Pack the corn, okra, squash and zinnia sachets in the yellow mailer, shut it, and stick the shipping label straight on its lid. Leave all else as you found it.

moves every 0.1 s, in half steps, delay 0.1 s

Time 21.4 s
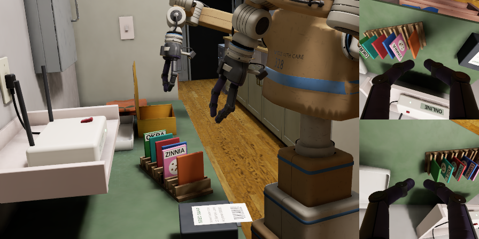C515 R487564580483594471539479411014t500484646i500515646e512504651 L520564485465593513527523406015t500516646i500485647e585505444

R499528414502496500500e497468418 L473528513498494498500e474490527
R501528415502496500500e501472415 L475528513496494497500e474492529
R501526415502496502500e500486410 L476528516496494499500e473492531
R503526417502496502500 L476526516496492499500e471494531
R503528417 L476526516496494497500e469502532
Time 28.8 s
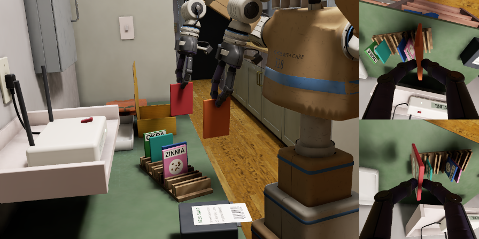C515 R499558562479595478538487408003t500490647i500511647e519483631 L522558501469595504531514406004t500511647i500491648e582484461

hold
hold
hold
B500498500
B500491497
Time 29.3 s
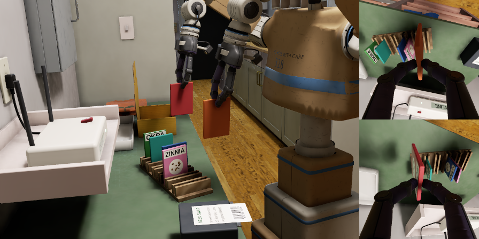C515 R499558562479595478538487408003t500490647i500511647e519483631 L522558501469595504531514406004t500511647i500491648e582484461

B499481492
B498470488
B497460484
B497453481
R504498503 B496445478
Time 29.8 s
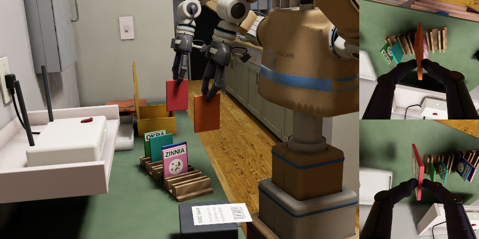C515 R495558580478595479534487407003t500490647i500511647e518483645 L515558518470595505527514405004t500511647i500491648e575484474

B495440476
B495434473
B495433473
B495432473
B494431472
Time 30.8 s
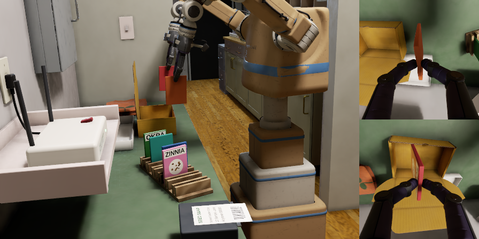C515 R486558672475595483515486402003t500490647i500511647e521483733 L493558607471595510508513401004t500511647i500491648e542484554

B498467486
L503498495 B499476490
B499486495
hold
hold
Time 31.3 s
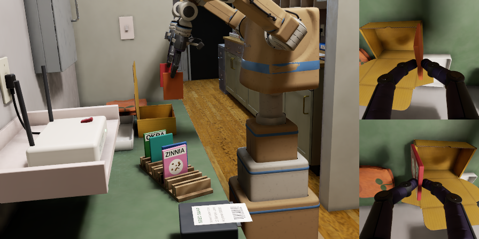C515 R486558686474595484512487402003t500490647i500511647e523483746 L491558621472595511505513401004t500511647i500491648e539484566

hold
hold
hold
hold
hold
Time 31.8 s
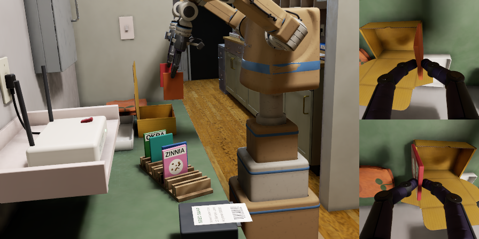C515 R486558685474595484512487402003t500490647i500511647e523483746 L491558620471595512505514401004t500511647i500491648e539484566

hold
R484516468490502498500
R466536436480502496500
R457546422476502495500
R455544421474502497500
R457544422474504497500
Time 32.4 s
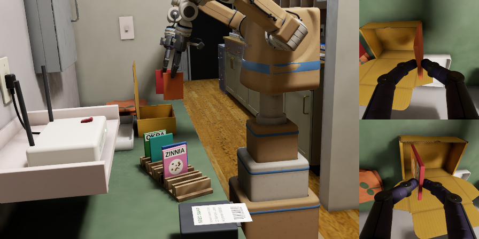C515 R478565672477593472510474404003t500490647i500511647e516493740 L491558620471595512505514401004t500511647i500491648e539484566

R461546424474504497500
R470556428476502497500
R480564437478500497500e478564477
R491572445478500499500e481568484
R502578453478500499500
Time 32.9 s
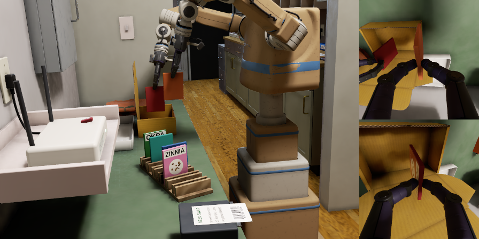C515 R470581653480587454507455411003t500490647i500510647e509509732 L491558620471595512505514401004t500511647i500491648e539484566

R504576470478502499500
R503574486476502499500
R500562508478500499500
R501554523482500500500
R502546531487500501500
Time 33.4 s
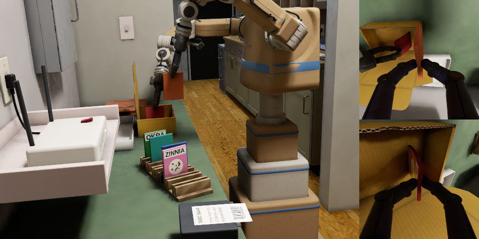C515 R470598648481578440506440420003t500490647i500510647e508525737 L491558620471595512505514401004t500511647i500491648e539484566

R502540529
R503522517i500492497
hold
hold
hold
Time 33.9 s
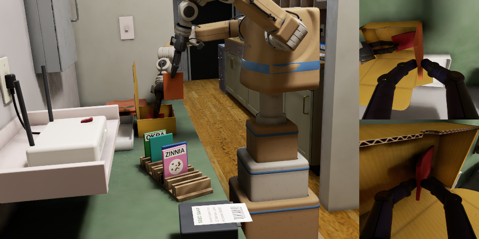C515 R469606653480574436506436424003t500490647i500510647e509532743 L491558620471595512505514401004t500511647i500491648e539484566

R501514506502500498500
R501526513504500499500t500504498i500495498e500506492
R501508523510500502500t500498498i500501499
R500476531514500503500t500495499i500505500
R503442527518500502500t500496499i500506500
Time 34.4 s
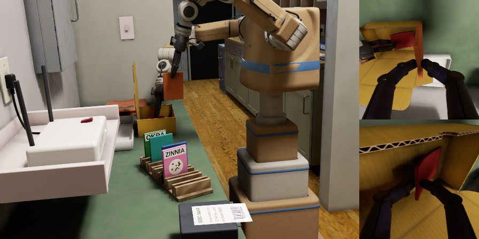C515 R469608657480577440506439421006t500487646i500510646e509531743 L491558620471595512505514401004t500511647i500491648e539483566

R506416522520500500500t500496500i500506501
R511408527520498500500t500499500i500503500
R517410536520498502500i500501500e511418504
R525414548518496502500
R533422560518494500500 L499500506502500500500
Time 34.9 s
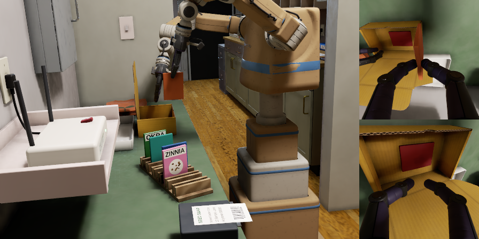C515 R472586667479587454509455411015t500484646i500516647e511509746 L491558620472595512505514401004t500511647i500491648e539484566

R536426565516494499500 L481514533508500500500
R534426564516494499500 L459530559516498499500
R533426566516494499500 L448540575523498499500
R533432560514494501500 L448540575525498499500
R523456537510496500500 L448540575524498501500
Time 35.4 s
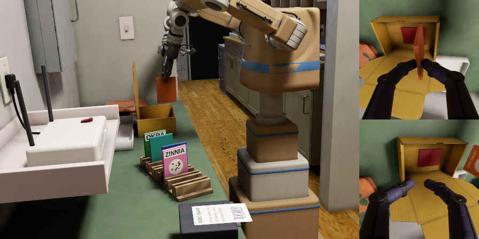C515 R480568684480592466514468406015t500484646i500516647e519495756 L481566635473593525506528404004t500511647i500491648e530493573

L450540573522498501500
L457548569522500501500
R502498498 L466558564524500503500
L478568557522500503500e478566516
R504496499 L490574547520500504500e483566511
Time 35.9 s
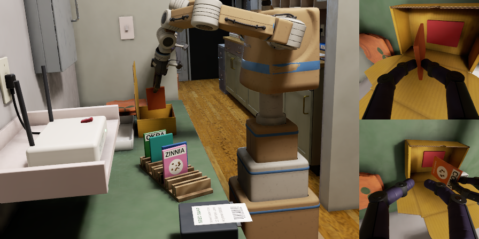C515 R481566686481593467514470406015t500484646i500516647e520493756 L471579652473587541507545411004t500511647i500491648e524505580

Re501494496 L497576534522500504500
L500576520524498503500
L500566498524498503500
L504562480522500503500
L504546470516500503500
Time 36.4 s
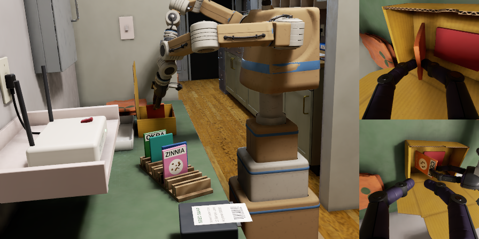C515 R481566686481593467514470406015t500484646i500516647e521492756 L469598658472577557507561421003t500511647i500491647e521523578

L506536471
L506520481
hold
hold
hold
hold
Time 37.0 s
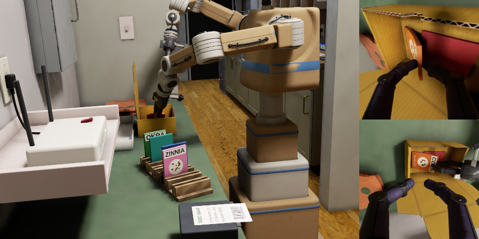C515 R481566686481593467514470406015t500484646i500516647e521492756 L470605654471574560506564424003t500511647i500492647e523531571

hold
L500496498
hold
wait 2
L501514494498500500500t500493497i500508497
L503524486496500499500t500498498i500502498
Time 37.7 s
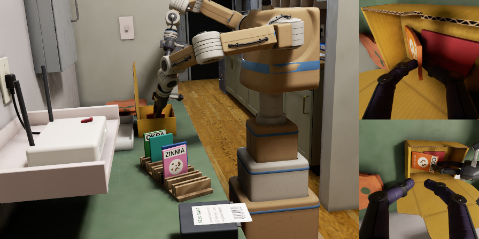C515 R481566686481593467514470406015t500484646i500516647e521492756 L469605653471574560506564424003t500511647i500492647e523531571

L505508476492500500500t500503498i500495499
L505478468486500499500t500504499i500493500
L506444473482500498500i500492500
L509418477478500497500t500502500i500496501e498420512
L515408475478502497500e503416507
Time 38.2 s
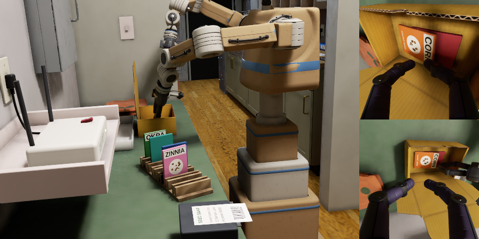C515 R481566686481593468514470406015t500484646i500516647e521492756 L470601647472581552506555417014t500516646i500485646e523527570

L523410466480504498500e510420500
L534414454482504498500e519424486
L542426445482504498500
L543428441484506499500
L543426440484506497500
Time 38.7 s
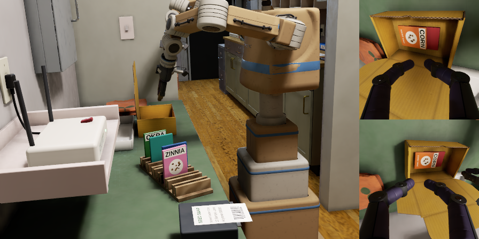C515 R481566686481593467514470406015t500484646i500516647e521493756 L477580635473589538504540409016t500516646i500484647e527506566

L543426440484506497500
L542434447484506497500
L527458467
hold
hold
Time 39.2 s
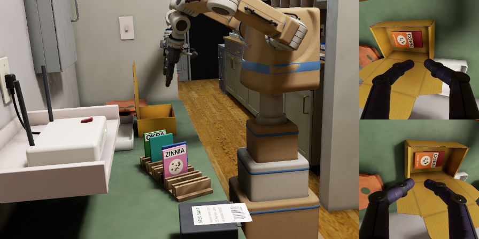C515 R481566686481593467514470406015t500484646i500516647e521493756 L486565623476592529501531405015t500516646i500484647e536494559

hold
hold
L504496501
hold
L504496501
hold
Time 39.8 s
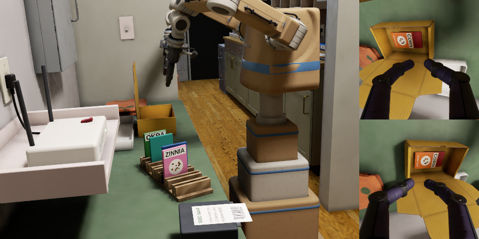C515 R481566686481593468514470406015t500484646i500516647e521493756 L486565623476593529501530405015t500516646i500484647e536493559

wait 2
B500502501
B501510505
B502521510
B503532515
B503541519
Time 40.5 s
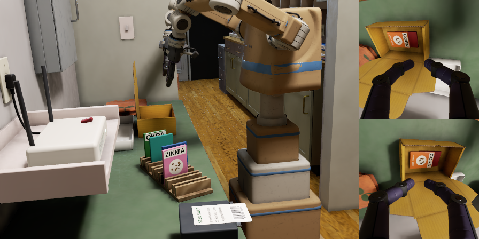C515 R481566678482592467516469406015t500484646i500516647e519492751 L487565616476593528503530405015t500516646i500484647e538493554

B504550523
B504558527
B505563530
B505567532
B505568532
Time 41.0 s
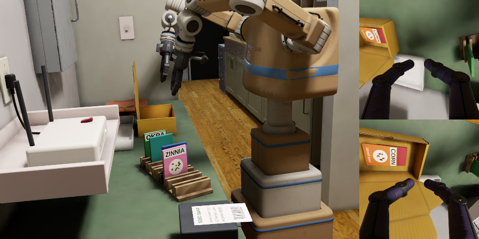C515 R481566637485593465525470408015t500484646i500516647e513492716 L493565576473593526512530405015t500516646i500484647e548493522

L504498501 B504567532
B504565531
B504563530
B504556526
B504549523
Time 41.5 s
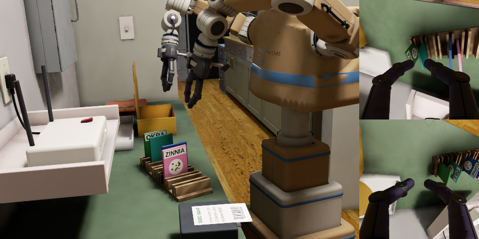C515 R487566586489593464536470412015t500484646i500516647e508492664 L507565526470593523523531408015t500516646i500484647e570493476

B503539519
B502529514
B501518509
B501507504
hold
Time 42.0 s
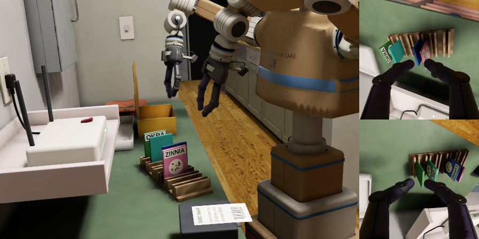C515 R491566567491593464540470413015t500484646i500516647e508493647 L513565509469593522528531409015t500516646i500484647e578493462

hold
hold
hold
hold
hold
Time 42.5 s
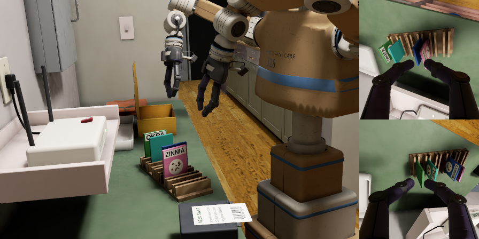C515 R491566568491593463540470414015t500484646i500516647e508492646 L513565509469593521528530409015t500516646i500484647e579493462

hold
R485518474507498504500 L475520501496492499500
R466540448512498509500 L451542498490484498500
R456552436516496511500 L438552495488480498500
R458550438514496511500 L439550498488480500500
R460550437516496511500 L441550500488480500500
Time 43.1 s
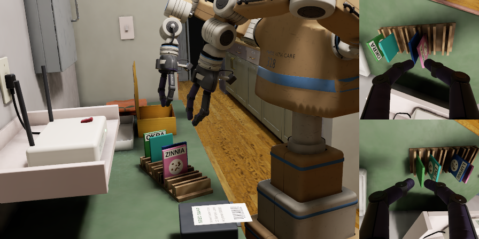C515 R484573559487595470543478412015t500484646i500516647e507495632 L504573508469594514536525410015t500516646i500484647e570496469

R463546441514498511500 L445546501488480500500
R477528463509498508500 L465528499
hold
R502498500499500504500
hold
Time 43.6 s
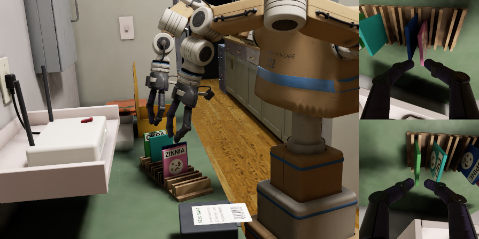C515 R476583548482596480546490412015t500484646i500516647e510501611 L492582508469595503547518414015t500516646i500484647e561502481

hold
hold
hold
L502500500
L502500498
hold
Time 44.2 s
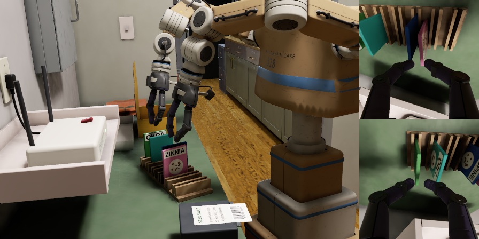C515 R476583548481596479546490412015t500484646i500516647e510501612 L492583508469595503547518414015t500516646i500484647e561502480

L502498500
hold
hold
R502510502 L504510501500498502500
R502522502 L504522501
R502530500 L502530500
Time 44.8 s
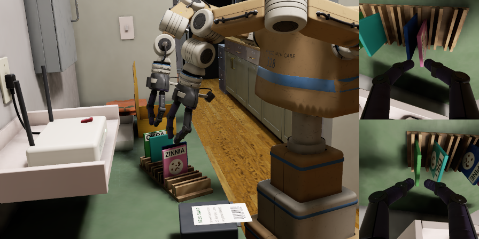C515 R476585548481596479546490412015t500484646i500516647e510502612 L493585507468595503548518414015t500516646i500484647e561504480

R504530501 L502530500
R504528503 L502528500500498500500
R504526503 L504524501
R502516502 L504516501
R502504500
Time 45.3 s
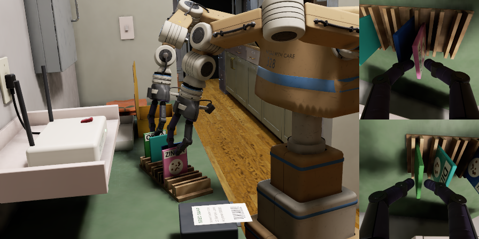C515 R476592548481596479546490412015t500484646i500516647e508506611 L492592507468595502549518415015t500516646i500484647e559508480

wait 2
L502496502
hold
Rt500505500i500495500 Lt500495500i500506500
hold
Rt500505500i500495500 Lt500495500i500506499
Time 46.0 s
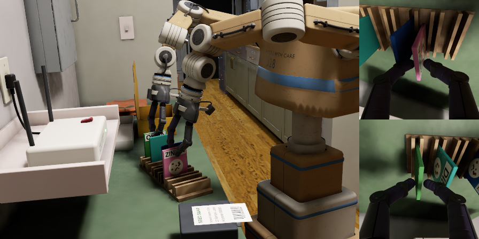C515 R476593548481596479546490412010t500487646i500514647e508507611 L492593507468595502549518415010t500514646i500487647e559509480

Rt500505500i500495500 Lt500495500i500506499
Rt500506500i500494500 Lt500494500i500507500
Rt500506499 Lt500494499i500507499
Rt500504498i500494498 Lt500495498i500507497
Rt500508496i500488495 Lt500491497i500512495
hold
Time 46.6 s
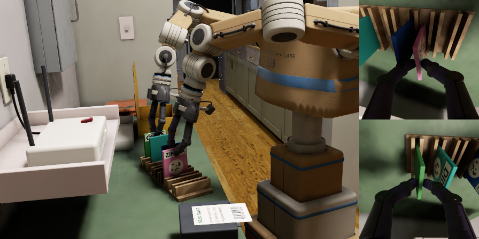C515 R476592548481596479546490412006t500489647i500512648e508507611 L492593507468595502549518415005t500511647i500489648e559509480

Lt500492497
R504484503t500508497i500490496 L502486500e498492508
R504462503 L504464501e502476509
R502436502 L504438501
R504416503e519452496 L504418501
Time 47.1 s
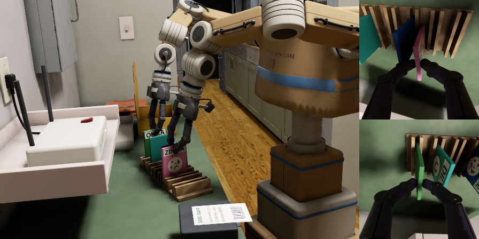C515 R476589548481596479546490412004t500490647i500511647e509505611 L492590507468595502549518415004t500509647i500489648e560506480

R504404501e526448493 L502408500
R504400501e529452490 L502404502
R514410513500502498500e523454509 L516410503498502500500
R532424533498504500500 L538420504498506500500
R550448555498506500500 L562442505496512499500
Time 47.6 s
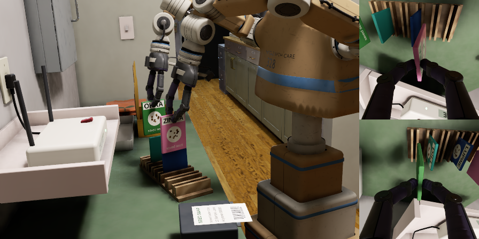C515 R477566548481596479546490412004t500490647i500511647e515491613 L493567507468595502548518414003t500509647i500489648e565493482

R562474568498506500500 L583468503494516499500
R566490575498506500500 L595486503495518497500
R568494577496506499500 L599494504495520497500e546484454
R555496560496506499500 L579496502496516497500e537486467
R528496532 L542496503498508498500
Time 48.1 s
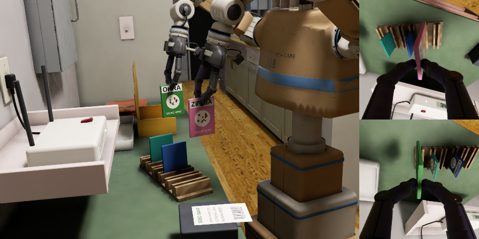C515 R492558565479595477541487410004t500490647i500511647e513484635 L514559508469595502535514408003t500509647i500489648e576485471

R509500508
hold
R502498500502500498500
hold
hold
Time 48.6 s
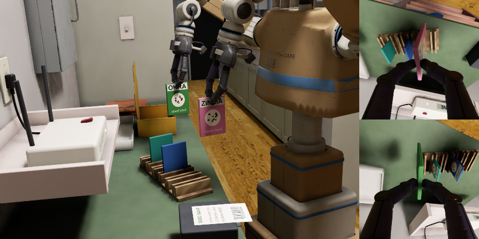C515 R495558569479595477539487409004t500490647i500511647e513484639 L519558508470595503532513406003t500509647i500489648e579484469

R504498501
hold
R502500498
hold
hold
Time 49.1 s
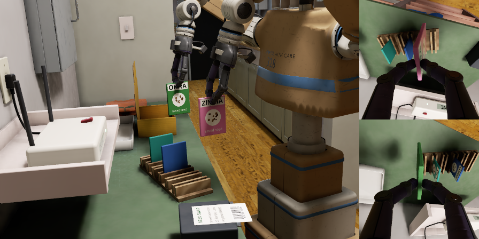C515 R495558569479595478539487409004t500490647i500511647e513484638 L519558508470595503532513406003t500509647i500489648e579484469

hold
B500498499
B499491495
B498480490
R500498508498500500500 B496469485
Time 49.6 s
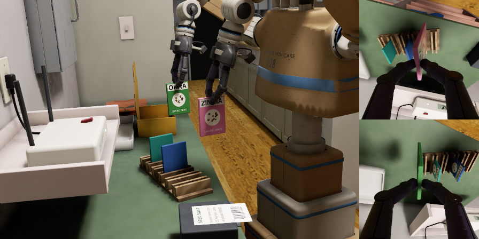C515 R495558572479595478538487409004t500490647i500511647e513484644 L518559511470595504531514406003t500509647i500489648e576484474

B495460481
B494452476
B493445472
B492439470
B492435469
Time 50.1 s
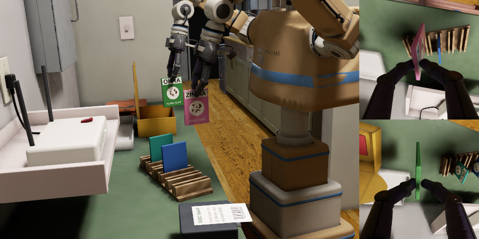C515 R490558602478595479532487406004t500490647i500511647e513484670 L508558539470595506524513404003t500509647i500489648e564484496

B492434467
B491434467
B491435468
B492438469
B492443471
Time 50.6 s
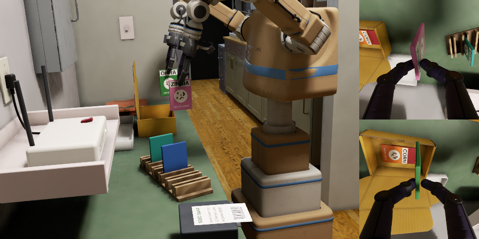C515 R486558654475595482519486403004t500490647i500511647e519484722 L497558590471595509512513402003t500509647i500489648e545484543

B493450475
B495458479
B496467484
B497477489
B499489494
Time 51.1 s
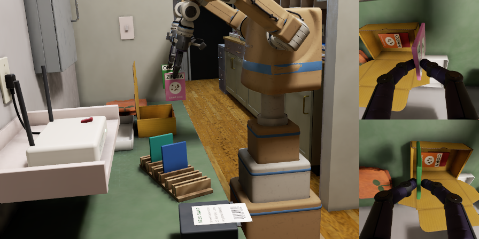C515 R487558685474595484512486402004t500490647i500511647e524484745 L493558620472595511504513401003t500509647i500489648e539484564

hold
hold
hold
hold
hold
